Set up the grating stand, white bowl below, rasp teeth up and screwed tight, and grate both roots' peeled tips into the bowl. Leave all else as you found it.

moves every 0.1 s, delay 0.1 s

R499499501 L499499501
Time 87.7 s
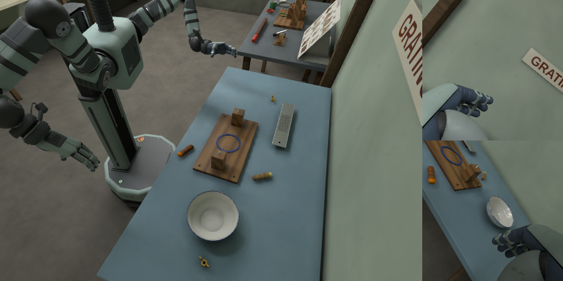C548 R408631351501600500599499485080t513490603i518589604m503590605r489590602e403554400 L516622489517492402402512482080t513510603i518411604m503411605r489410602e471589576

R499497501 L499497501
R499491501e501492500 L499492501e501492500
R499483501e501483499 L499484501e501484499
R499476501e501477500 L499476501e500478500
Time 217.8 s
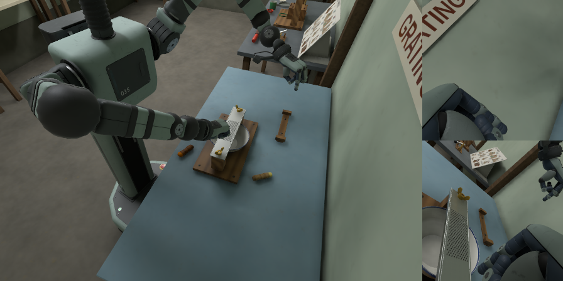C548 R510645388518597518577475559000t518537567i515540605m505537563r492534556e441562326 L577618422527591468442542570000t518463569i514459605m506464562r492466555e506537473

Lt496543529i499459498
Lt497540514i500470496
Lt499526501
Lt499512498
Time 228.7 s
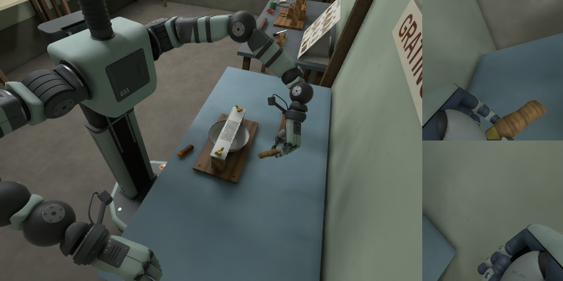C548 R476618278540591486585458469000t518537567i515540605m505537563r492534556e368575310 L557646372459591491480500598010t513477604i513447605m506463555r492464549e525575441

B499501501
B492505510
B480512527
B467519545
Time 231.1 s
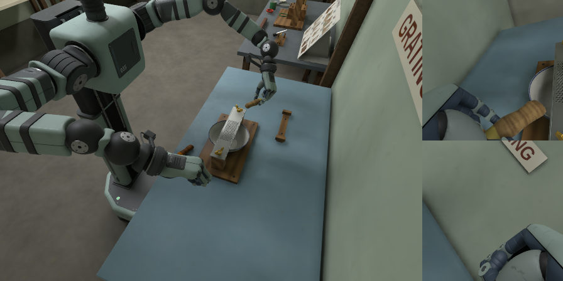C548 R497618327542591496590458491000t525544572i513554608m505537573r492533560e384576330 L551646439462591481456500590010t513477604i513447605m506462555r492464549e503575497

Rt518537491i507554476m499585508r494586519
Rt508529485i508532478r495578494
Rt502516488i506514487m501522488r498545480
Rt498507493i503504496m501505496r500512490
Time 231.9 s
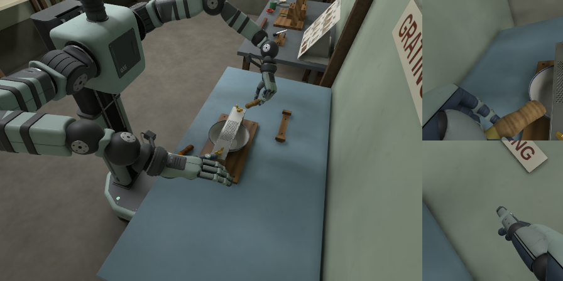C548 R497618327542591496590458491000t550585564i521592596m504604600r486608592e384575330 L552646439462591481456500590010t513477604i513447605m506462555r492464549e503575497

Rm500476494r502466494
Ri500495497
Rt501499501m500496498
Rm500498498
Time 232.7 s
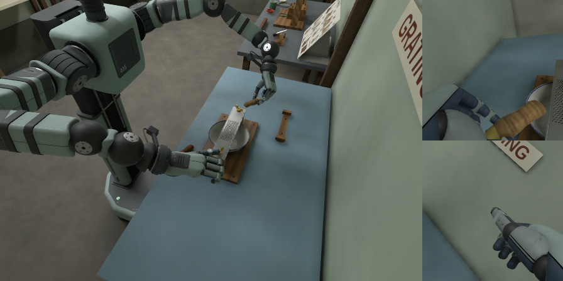C548 R500617332544589512589458484000t554581567i519568589m504571593r489566589e386574330 L549642435451582471451502587010t513477604i513447605m506462555r492464549e504577499

R517494527528499497500 L487477481485493523500
R516494526528500496500 L486478481485493522500t500492498i501508498
R516494527527500496500 L485477481486493522500m500500499r500500499
R516494527527500496500 L485478481486493522500t500493498i501506498
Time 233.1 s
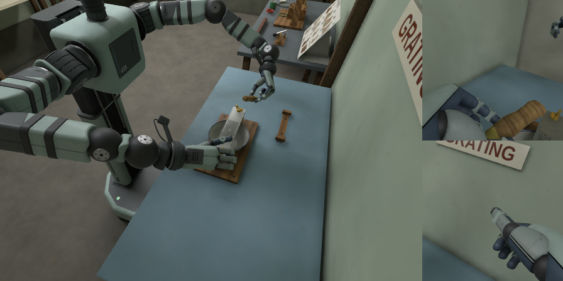C548 R508614344548574546588463469000t554581567i519568589m504571593r489566589e393574330 L543632426432554451442501582010t513477604i513447605m506462554r492464549e505585504

R516495527527500497500 L485478481486492523500t501494499
R516496527527500497500 L485480480486493523500
R517496527527500496500 L485479480486493522500m500500501r500500501
R517496528528500496500 L484479480486493522500
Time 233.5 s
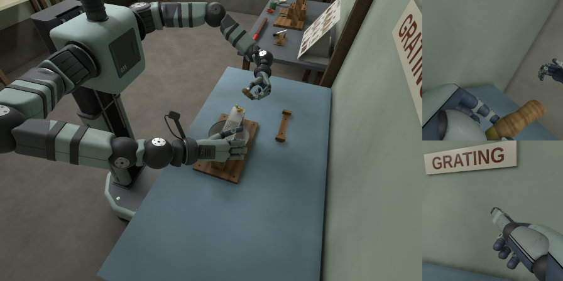C548 R516611356550549572586473457000t554581567i519568589m504571593r489566589e401577329 L537622416425519436435496575010t513477605i513447605m506463554r492464548e505590507

R516496528528500497500 L484479480486492522500
R516496528527500497500 L484479480486493522500
R517496529527500496500 L488485486490495516500
R517497530527500496500 L494493495
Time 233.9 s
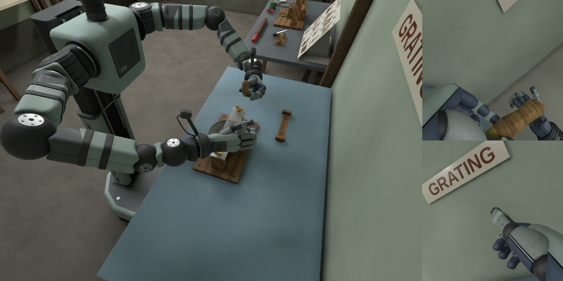C548 R524609368551514585586488450000t554581567i519568589m504571593r489566589e411582330 L531612407432482429430488570010t513477605i513447605m506463554r492464549e505594509

R515496530527500497500
R513495532527500497500
R510494534520500497500e526520512
R507492536e522510511
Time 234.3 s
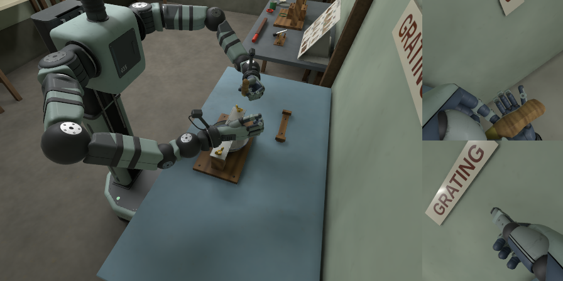C548 R530606381550478584586503449000t554581567i519568589m504571593r489566589e424591333 L531612407434479428429487569010t513477605i513447605m506463554r492464549e505595510

R504490537e518502509
R501489538
R500490539
R500489538
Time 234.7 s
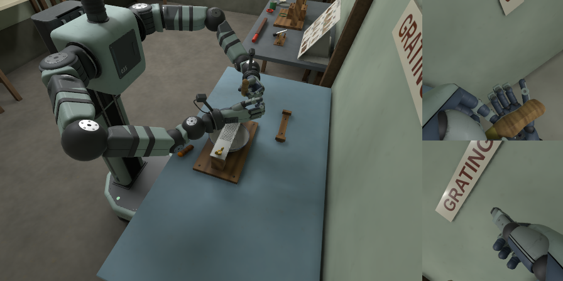C548 R532602396550475583586504450000t554581567i519568589m504571593r489566589e431593337 L530612407433479428429487569010t513477605i513447605m506463554r492464549e505595510

R500493528
hold
hold
R498499499
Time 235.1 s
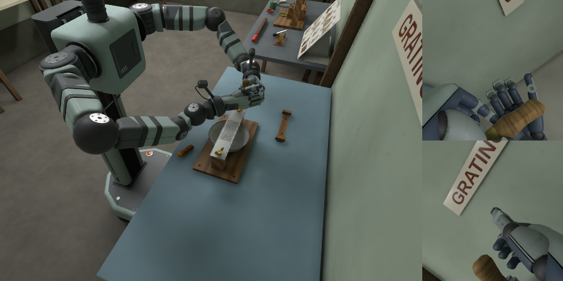C548 R533600406550475583586504449000t554581567i519568589m504571593r489566589e437592341 L531612407433479428429487569010t513477605i513447605m506463554r492464549e505595510

hold
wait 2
R499499499
hold
hold
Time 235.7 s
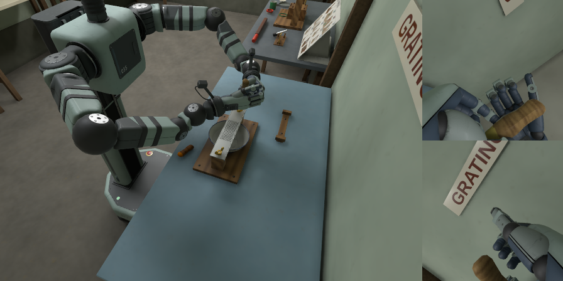C548 R533600405550475583586504450000t554581567i519568589m504571593r489566589e436592340 L530612407433479428429487569010t513477605i513447605m506463554r492464549e505595510

hold
R498495510503499502500
R497490519505499503500
R496489521503499503500
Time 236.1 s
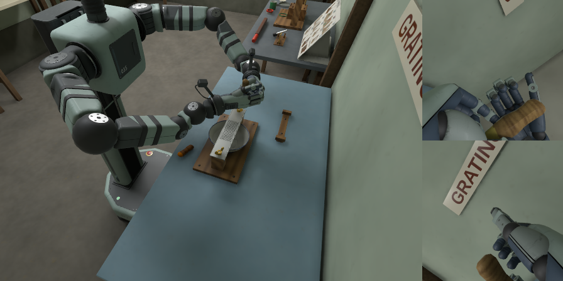C548 R533599407550473583587507450000t554581567i519568589m504571593r489566589e437592341 L530612407433479428429487569010t513477605i513447605m506463554r492464549e505595510

R496492518i500496498m500495498r500495498
R496495513i500489494m500488494r500488494
R496496510501500500500m500488493r501489494
R497497506i500490493m500489493r501490493
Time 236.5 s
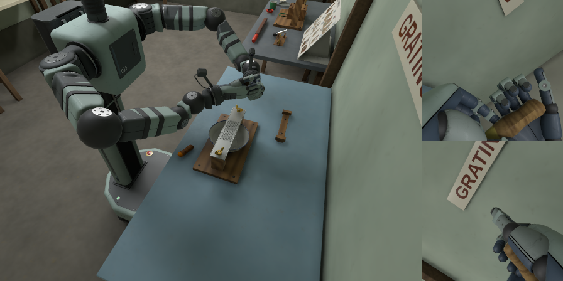C548 R532596414550473582587510451000t554581567i519561585m504563590r489558585e439589342 L530612407433479428429487569010t513477605i513447605m506463554r492464549e505595510

Ri499492492m500491492r501491492
Ri499492492m500492491r500492491
Ri500493492m500493491r500501501
Ri500495492m500494491
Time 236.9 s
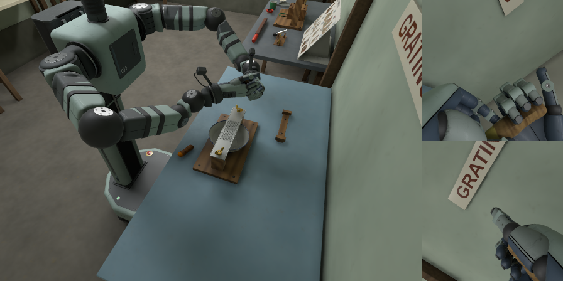C548 R531596415550472582587510451000t554581567i518550575m504551579r490548575e440589343 L530612407433479428429487570010t513478605i513447605m506463554r492464549e505595510

R499499501i500495491m501494490
R500499501i500495491m500494490
R501499501i500501502m500495490
R501499500m500495490 Lt502492498
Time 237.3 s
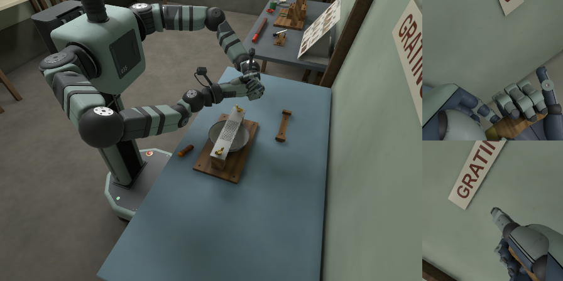C548 R532596415550472582587510451000t554581567i519544565m504544567r490552580e440589343 L530612407433479428429487569010t512478605i513447605m506463555r492464549e505595510

R501499500i500500499m500500499r500498498
Rt498501500i500499498m500500499
Rt497501500m500500498r500497497
R499500500t496502500i500499497m500500498r500496496
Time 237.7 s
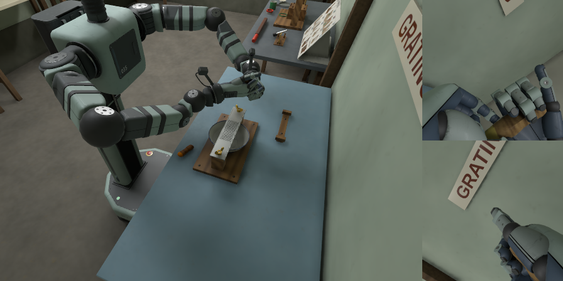C548 R532596415550472582587510451000t553581567i519545567m504542563r490551579e440589343 L530612407433479428429487569010t513477604i513447605m506463555r492464549e505595510

Rt496502499m500500497r500496496
Rt496502499i500499497m500500497r500497496
Ri500499497m500500496r500498497
Rt498501499i500499497r500498497
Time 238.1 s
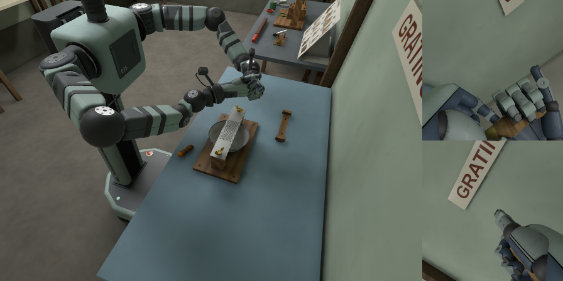C548 R533596415550472582587510451000t548583566i519544564m504541561r490547574e440589343 L530612407433479428429487569010t513477604i513447605m506463555r492464549e505595510

Rt498501500i500499497m500500496r500498497
Ri500499497r500498497
Ri500499497m500500496r500498497
Ri500499497r500498497 Lt501497499i500503499
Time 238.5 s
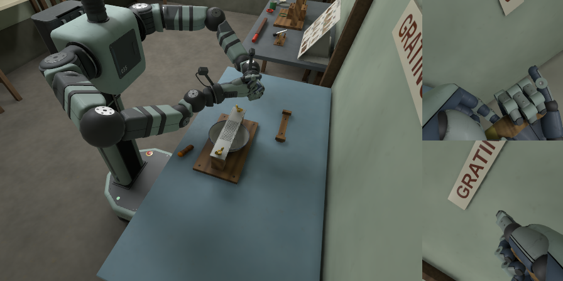C548 R533596415550472582587510451000t546584566i519543561m504540560r490544570e440589343 L530612407433479428429487569010t512477604i513447605m506463555r492464549e505595510

Ri500499497m500500496r500498497 Lt501500500i500500501
Rr500498497 Lt500501500i500499500
Ri500500497m500500496r500499497
Ri500500497r500499497 Lt500501500i500499499
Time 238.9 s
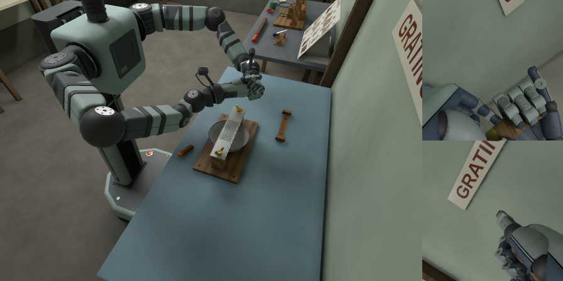C548 R533596415550472582587510451000t546584566i519541560m504539558r490542567e440589343 L530612407433479428429487569012t512478605i513445605m506462555r492464549e505595510

Rr500499497 Lt500501500
Ri500500497m500500496r500499497 Lt500505500i500495500
Rr500499497 Lt500507500i500492501m500501504r500501503
Ri500500497r500499497 Lt500506500m500501506r500501504
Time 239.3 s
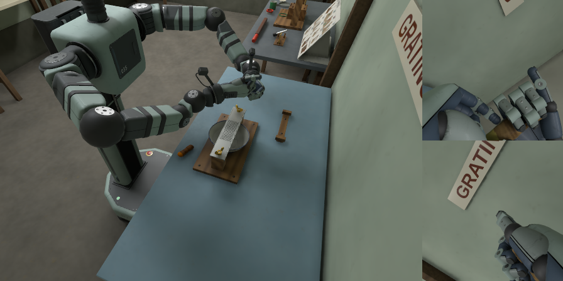C548 R533596415550472582587510451000t546584566i519540559m504537556r490541563e440589343 L531612407433479428429487569016t512481605i513442605m506463555r492464549e505595510

Rm500501496r500499497 Li500495500m499501506r500501505
Rt501499500i501500497m500501496r500499497 Lr500501504
Rt504498500r500499497 Lm500500502
Rt506497501i500500497m500501496r500500497
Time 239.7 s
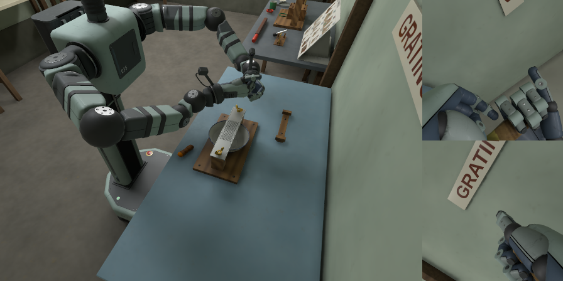C548 R533596415550472582587510451000t547584566i519539558m504536555r490540560e440589343 L531612407433479428429487569023t512485604i513436605m505464561r492466554e505595510

Ri500500497r500500497 Lr500500501
Rt501500500m500501496r500500497 Lm500500501
Rt497501499i500500497
Ri500500497m500501496r500500497
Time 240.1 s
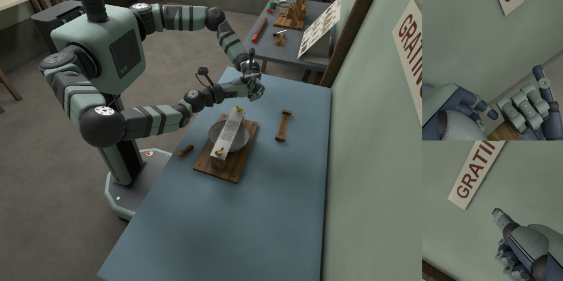C548 R533596415550472582587510451000t551582566i519538557m504535553r490540557e440589343 L530612407433479428429487569023t512486604i513436605m506464562r492466555e505595510

Rt496501499
Rt497501500i500501496r500500497 L502501504t500501500i500499500
Ri500501496m500501496 L508503511
Rr500500497 L517505520
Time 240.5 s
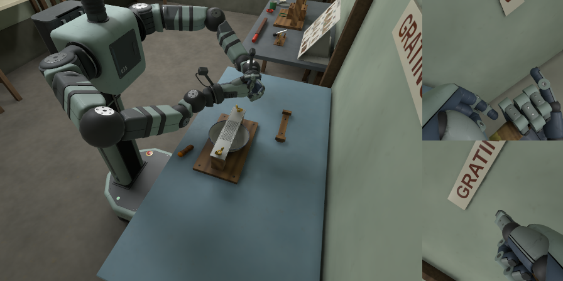C548 R532596415550472582587510451000t547583566i518537556m504534552r490538556e440589343 L531612408433479428429487570023t512486604i513436605m506464562r492466555e505596510

R499499501i501501496 L524507530499500500500i500499500
R499502501m500502496 L519514536501500498500
R499507502r500500497 L504523540505499493500
R499516503497503502500i500501496m500502496 L487528540508499489500
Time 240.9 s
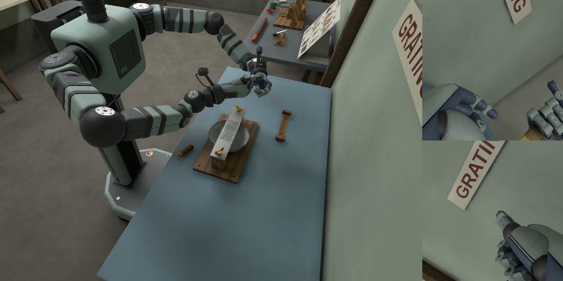C548 R533597415550472582587510451000t546584566i519536555m504533551r490538555e440590343 L540617420433482428429488569024t512487604i513435605m506464562r492466555e504601513

R499528504493510506500t502499500 L475531539509500487500
R499540505490516510500t504498501m500502496r500500497e511512511 L470533537510500486500
R500551506488519513500t506498501i500501496e516517516 L469535537510499486500
R501555506487520514500t506498501m500502496e520520521 L469535538510499486500
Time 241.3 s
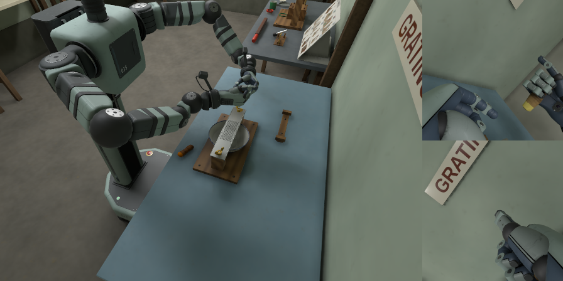C548 R534610417565486575576513436000t549582566i519535554m504532550r490536554e443593346 L530632437433504426426492567024t512487604i513435605m506464562r492466555e501594526

R501554506487519513500r500501497 L469536538510500486500
R500547505490515509500i500502496m500503496 L469535537511500485500
R500539503495508505500r500501497 L469534537511500486500
R499533501 L475526528508500489500
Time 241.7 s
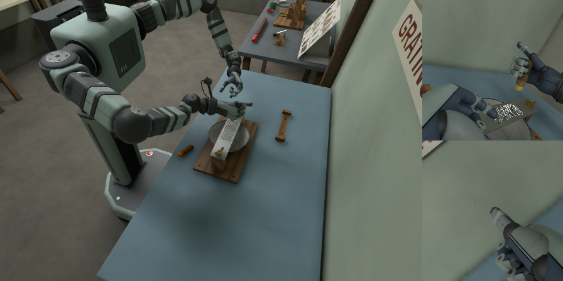C548 R536633418581508558557512418000t555580567i518534553m504532549r490535553e452600355 L518648453438529427424498565024t512487604i513435605m506464562r492466555e497587536

R498527499500500500500i501502496r500501497 L487512513504500494500
R498520499 L495503502
R499509499
Ri500502496r499501497
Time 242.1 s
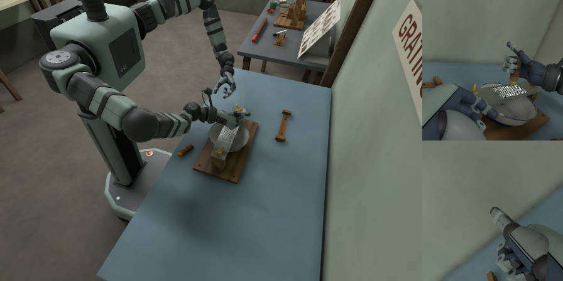C548 R536643418582509557556512418000t555580567i519534552m504532548r490535553e455605361 L513654459440537429424501565025t512487604i513435605m506464562r492466555e494585540

hold
hold
R498499499r500501497
hold
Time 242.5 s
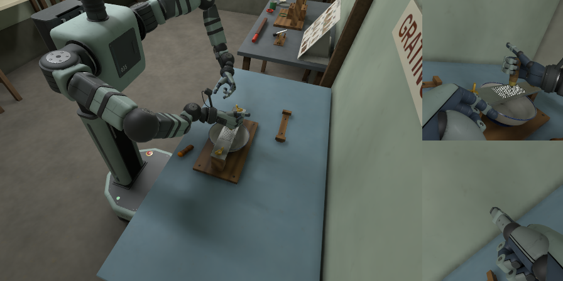C548 R536643419582509557556512418000t555580567i519534552m504532548r490534552e455606361 L513654459440537429424500565025t512487604i513435605m506464562r492466555e494585540

Rr500501497 L500499498
hold
Rr500501497
hold
hold
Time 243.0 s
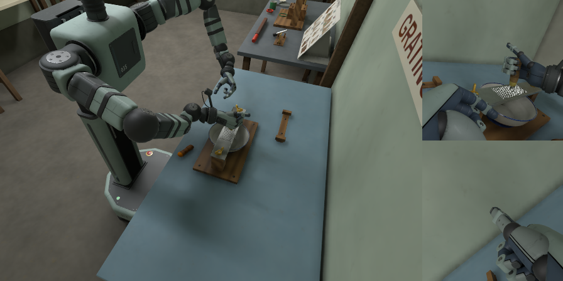C548 R536643418582509557556512418000t555580567i519533551m504532548r490534551e455606361 L514654458440537429424500565025t512487604i513435605m506464562r492466555e494585539

R498500500r500501497
R498502500
R498503499
R498503499r500501496
R499503499
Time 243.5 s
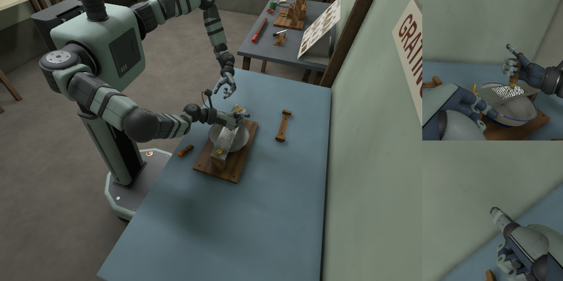C548 R536644418582509557556512418000t555580567i519533551m504532548r490534551e455606361 L514654458440537429424500565025t512487604i513435605m506464562r492466555e494585539

R499503500
R498503500
R498503500
R502503510
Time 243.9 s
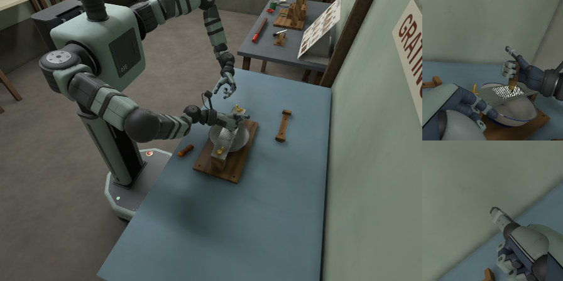C548 R536646419582509557556512418000t555580567i519533551m504531548r490533551e455607362 L514654458440537429424500565025t512487604i513435605m506464562r492466555e494585539

R509503529
R507503524r500501497
R495503492m500503498
R485503461
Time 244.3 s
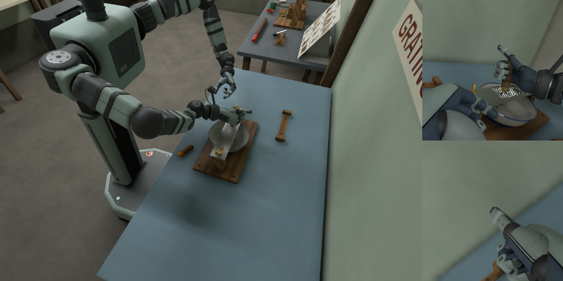C548 R538646426581510557556512418000t555580567i519534550m504532547r490533549e458609367 L514654458440537429424500565025t512487604i513435605m506464562r492466555e494585539

R480502447r500501497
R487502467
R502502507
R513502539
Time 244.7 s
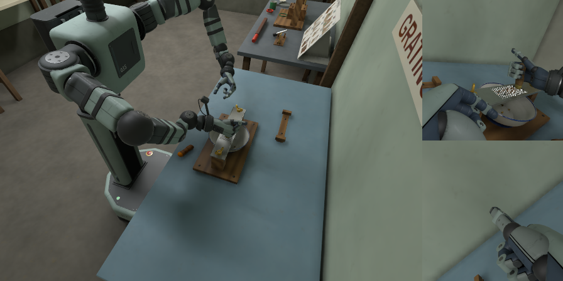C548 R533646411582510557556512418000t555580567i519534550m504532546r490533548e453604357 L513653458440537429424500565025t512487604i513435605m506464562r492466555e495585539

R517502552r500501497
R509502531
R495502490i500501499m500502499r500501499
R484502459
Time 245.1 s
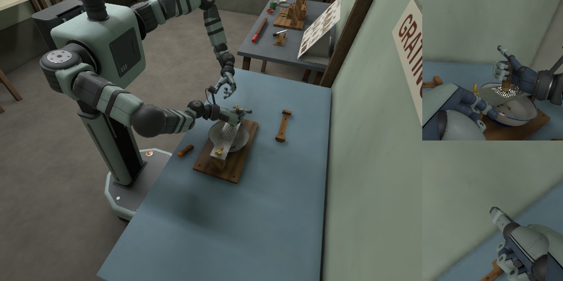C548 R538647426581510557556512418000t555580567i519534550m504531546r490532548e458608367 L514654459440537429424500565025t512487604i513435605m506464562r492466555e495585539

R480502447i500502497m500503499r499502497
hold
R502502508
R513502540r500502497
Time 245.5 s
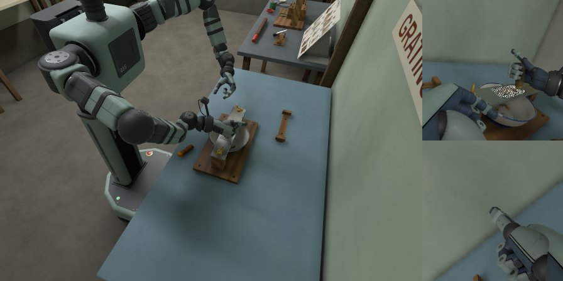C548 R533647411582510557556512418000t555580567i519534550m504531546r490532547e453604358 L513653458440537429424500565025t512487604i513435605m506464562r492466555e495585539

R517502551
R509502530r500502497
R495502490
R484502459
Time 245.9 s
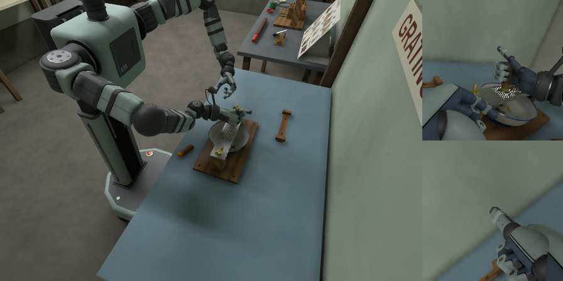C548 R538647426581510557556512418000t555580567i519533550m504531547r490531547e458608368 L514654459440537429424500565025t512487604i513435605m506464562r492466555e494585539

R480502447 L498499497
R488501469
R503502508
R510502528
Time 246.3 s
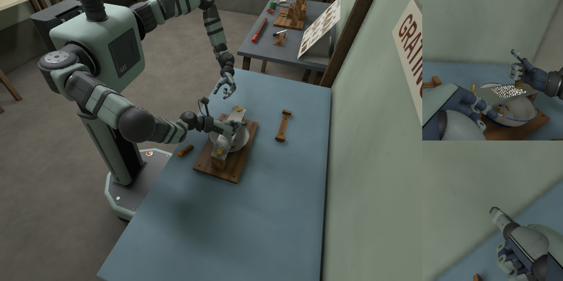C548 R533647411582510557556512418000t555580567i518533550m504531546r490531547e454603359 L513653458440537429424500565025t512487604i513435605m506464562r492466555e495585539

R506502521
hold
hold
R498501499
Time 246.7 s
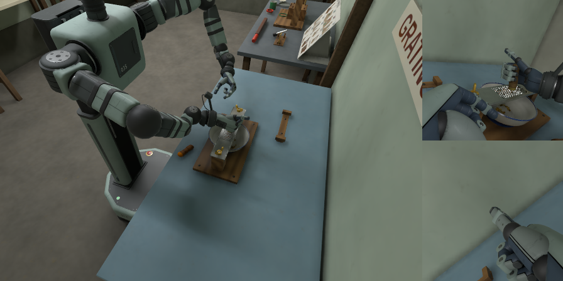C548 R536648419581510557556512418000t555580567i518533550m504531546r490531547e456605363 L514654458440537429424500565025t512487604i513435605m506464562r492466555e495585539

Rr500502496
hold
hold
hold
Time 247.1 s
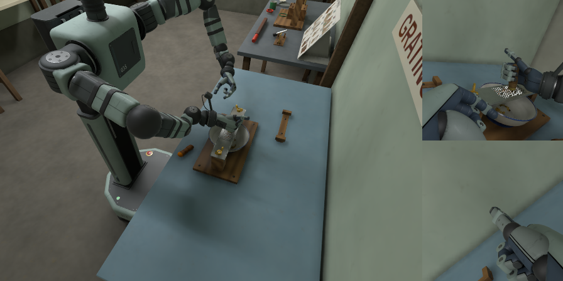C548 R536648419581510557556512418000t555580567i518533550m504531547r490531547e457605363 L514654458440537429424500565025t512487604i513435605m506464562r492466555e495585539

R502501508
R509501527502500498500
R508501525
R496502494
R485502463
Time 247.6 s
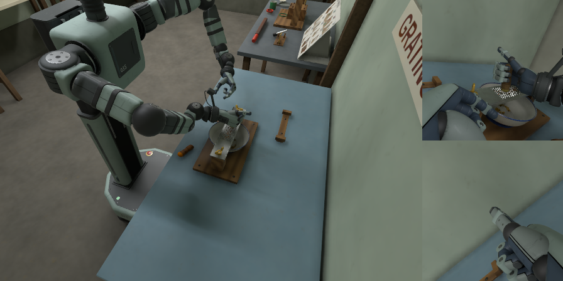C548 R539647426581509557556512418000t555580567i518533550m504531546r490531546e459607368 L514654458440537429424500565025t512487604i513435605m506464562r492466555e494585539

R481503447
R487502463
R500502502
R512501536
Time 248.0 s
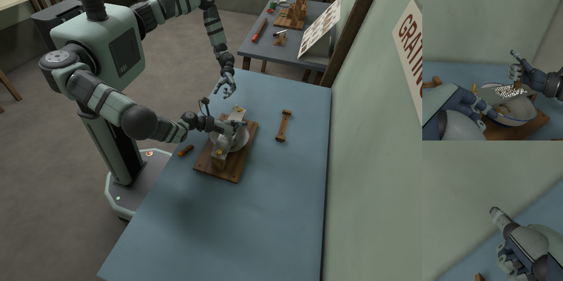C548 R533648411582509557556513418000t555580567i519533550m504531546r490531546e455602360 L513654458440537429424500565025t512487604i513435605m506464562r492466555e495585539

R517501551
R511501534
R496501494
R484502461r500503496
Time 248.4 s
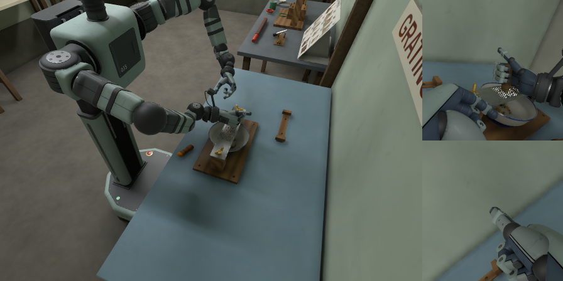C548 R539648426582509557556512418000t555580567i519533550m504531546r490530546e459607369 L514654459440537429424500565025t512487604i513435605m506464562r492466555e495585539

R481502446
R487502464
R501501504
R512501536
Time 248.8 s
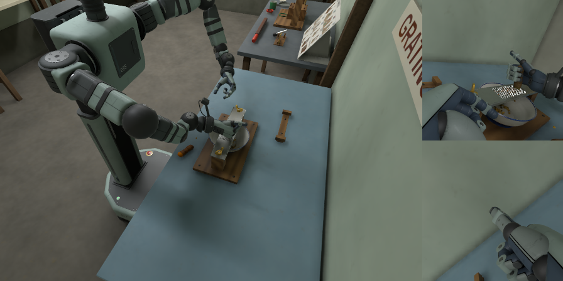C548 R533648411582508557556513418000t555580567i519533550m504531546r490530546e455602360 L513653458440537429424500565025t512487604i513435605m506464562r492466555e495585539

R516501549
R510501533
R496501494
R485501461
